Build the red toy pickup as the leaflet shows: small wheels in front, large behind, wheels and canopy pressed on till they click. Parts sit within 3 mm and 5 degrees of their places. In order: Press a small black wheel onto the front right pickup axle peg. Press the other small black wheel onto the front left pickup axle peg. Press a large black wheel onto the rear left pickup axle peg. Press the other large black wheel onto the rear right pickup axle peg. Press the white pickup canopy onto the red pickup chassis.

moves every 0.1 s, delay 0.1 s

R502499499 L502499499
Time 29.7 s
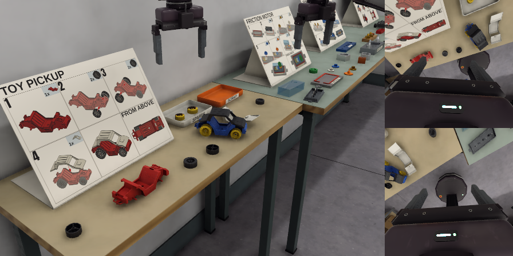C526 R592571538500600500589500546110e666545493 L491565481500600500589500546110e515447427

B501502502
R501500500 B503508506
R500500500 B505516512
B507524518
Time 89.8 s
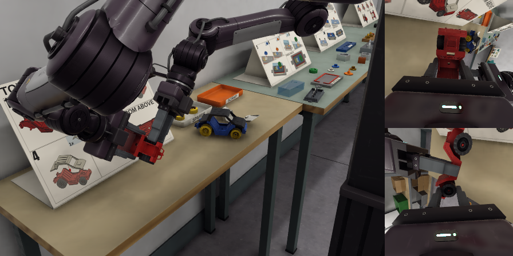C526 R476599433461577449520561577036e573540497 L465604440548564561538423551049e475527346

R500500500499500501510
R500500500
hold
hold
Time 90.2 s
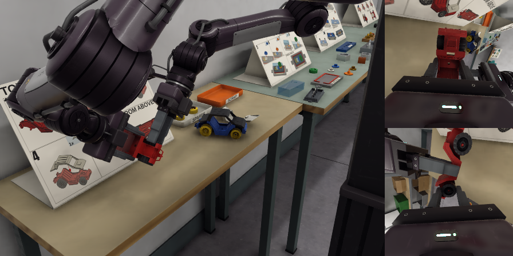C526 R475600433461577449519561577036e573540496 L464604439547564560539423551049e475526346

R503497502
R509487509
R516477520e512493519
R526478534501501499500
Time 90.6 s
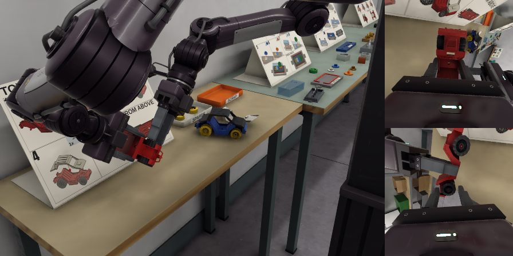C526 R477597434461576449519561577046e575539498 L464605439547565560540424551049e474526346

R534485546502501498530 L502499501500501501500
R538493552502501497500 L502501500500504506500
R538498554502502496500 L502504499500509512500
R539500553502502496500 L502506497500513517500
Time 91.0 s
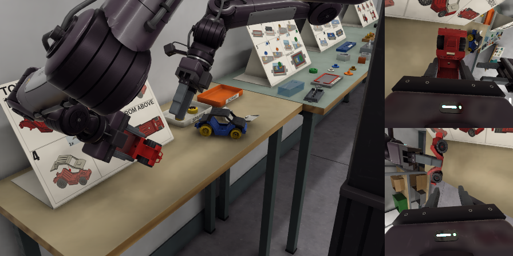C526 R490590453462579452522559578046e588534510 L464605439546566559544425549049e474526346

R538500553502501496500 L502506498499517521500
R538500553502501497500 L502506497498519522500
R538500554503502497500 L502506497498520521500
R538500554503502496500 L503507497497521520500
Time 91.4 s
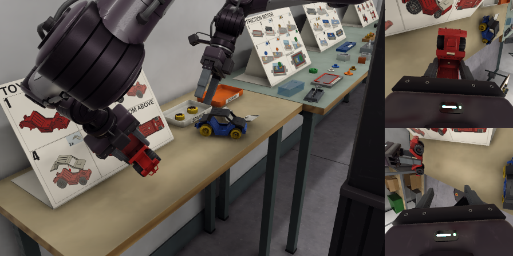C526 R508590480465583456528554579076e607520520 L465609438537581546578446533049e472524345

R537502554504502495500 L502506497497522520500
R534509556507504492500 L502506497496523518500
R529516557510507488500 L502506497495523517500
R521525556514511485500 L502506497494524516500
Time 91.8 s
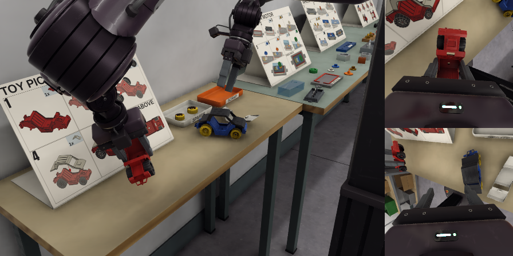C526 R522592501470588463535546581076e614512524 L466611437526591533595470509049e470523347

R515532553518513482500e478508504 L501506496493524515500
R510538549520513482500 L501506496492524514500
R506540543519512484500 L501506496492525513500
R504537525513508490500 L502506496491525511500
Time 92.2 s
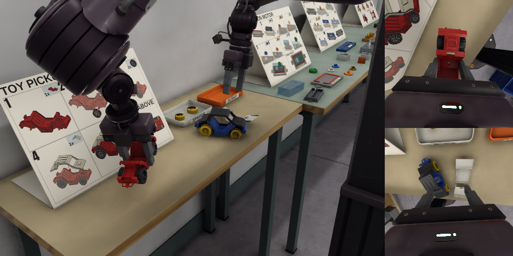C526 R529605525489599489558515580076e607514525 L466614436513598516596491475049e467524354

R501530510506504496500 L502509496490524510500
R501518501503501499500 L501521497493517507500
L501531497496509504500
L501528497498504502500
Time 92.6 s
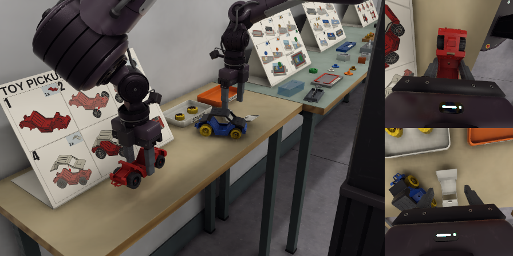C526 R530618532499600501565500576076e600519523 L466620435501600501583499444049e466526362

R499499499 L501518499
L500508499
R500499499
hold
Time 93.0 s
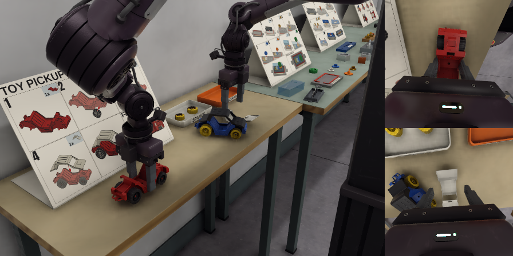C526 R530619532498600502564500577076e600519523 L466629434499600499581500441049e467528365

hold
hold
hold
R500499498
L501500499
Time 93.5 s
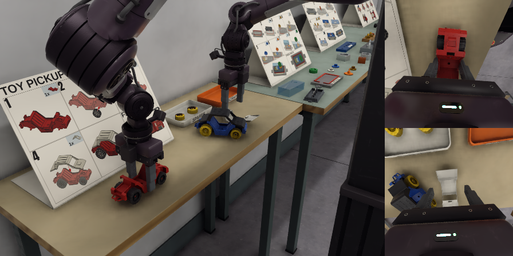C526 R530619532498600502564500577076e600519523 L466629434499600499581500441049e467528365

hold
hold
hold
hold
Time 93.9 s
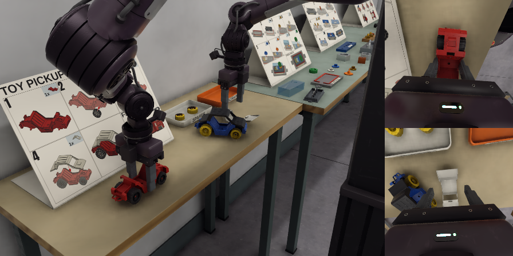C526 R530618532498600502564500577076e600519523 L466629434499600499581500441049e467528365

R500512499
R499525499
R500528499500499500500
R500524500500499500460 L500500499500500500521
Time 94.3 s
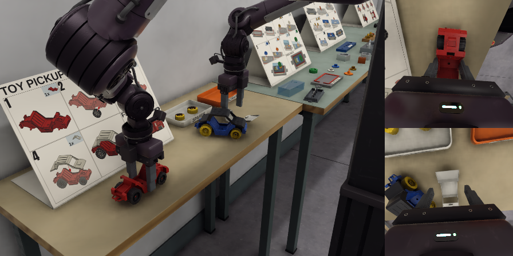C526 R530624532498600501564500577076e598522522 L466629434499600499581500441049e467528365

R500514499500499500460
R500504499500500500460
hold
R501499499500500500469
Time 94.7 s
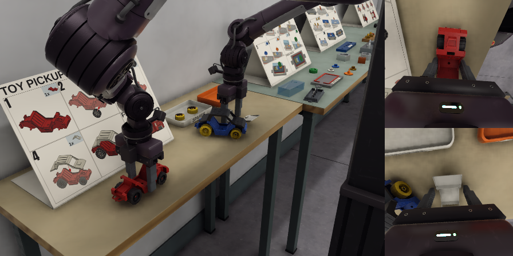C526 R530631532499600501563500577064e596524520 L466629434500600499581500441060e467528365

hold
hold
hold
hold
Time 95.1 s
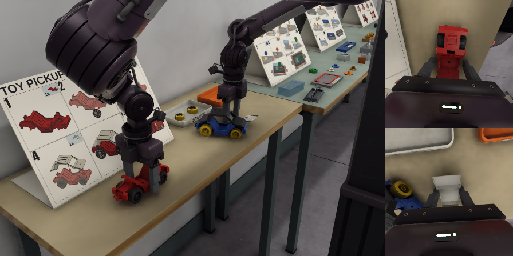C526 R530631532499600501563500577049e596524520 L466629434500600499581500441070e467528365

R501482499 L500482499e494493499
R501464499 L501464500501501500500
R501450499 L502452501504504498500
R500444496499500501500 L505451502507509495506
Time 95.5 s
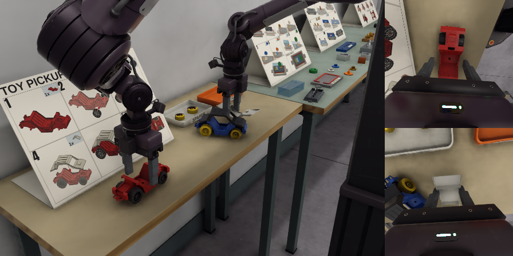C526 R530623532498600501563500577049e599521522 L466622434499600500581500441070e465525363

R492446486493500506500 L507464505512515492500
R484455474485500511500e509487507 L509480508516519490500
R477470465479499514500e507494503 L510488508519521490500
R472482461477499517500 L510488509521521491500
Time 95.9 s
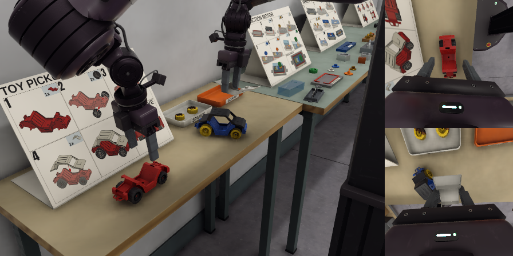C526 R525600524487598487562518576049e606514525 L470606437514597518564505424076e462517351

R471487459476499519500 L510488509523521493500
R470487459475500519500 L510486509524520494500
R471486459475500519500 L510486508524519495500
R471486459476499519500 L510486508525518497500
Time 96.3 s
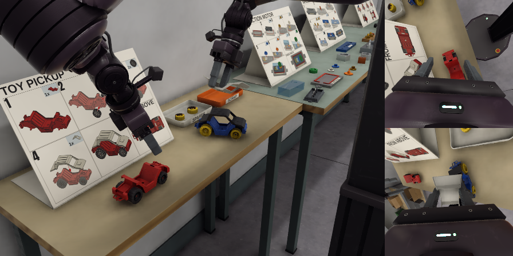C526 R514595509466584458553555565049e607517523 L473601441531587539543524413076e463514345

R472485460476499519500 L509487507526516498500
R472484461476500519500 L509486507527515499500
R474484462476500519500 L509485507528514500500
R474484462477500519500 L509485507528513501500
